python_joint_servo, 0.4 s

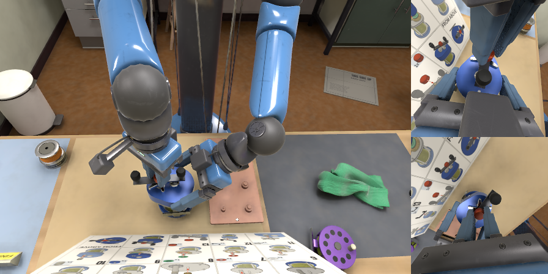R joints -24 26 62 0 -89 -123, 545 -6 133, 0 0 -100, -54 -84 0, 20. L joints -3 13 56 57 -61 -95, 538 25 79, 25 -75 -62, -95 -31 0, 86. Torso joints 845. Base. Camera 797 95 600, -61 -3 -79, -10 99 4
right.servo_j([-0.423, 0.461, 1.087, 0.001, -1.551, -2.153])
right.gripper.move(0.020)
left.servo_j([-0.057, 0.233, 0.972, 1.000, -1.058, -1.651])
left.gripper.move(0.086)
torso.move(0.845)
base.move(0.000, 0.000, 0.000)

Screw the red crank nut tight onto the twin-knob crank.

right.servo_j([-0.422, 0.460, 1.087, 0.003, -1.549, -1.217])
right.gripper.move(0.011)
left.servo_j([-0.057, 0.234, 0.970, 0.999, -1.057, -1.651])
left.gripper.move(0.078)
